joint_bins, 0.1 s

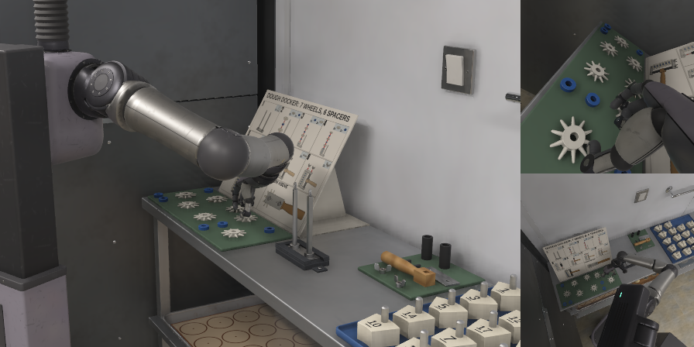R joints 149 107 14 117 -76 -60 -39, 340 -237 51, -22 15 -96, 59 81 -1, 31, tips 13 10 91, 13 70 92, 5 37 62, -9 34 55. Torso joints 779. Base. Camera -977 -1277 593, 78 58 -26, 60 -80 0

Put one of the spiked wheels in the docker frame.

129 127 127 127 129 129 127 98 128 128 128 128 128 128 128 128 128 128 128 128 128 128 128 128
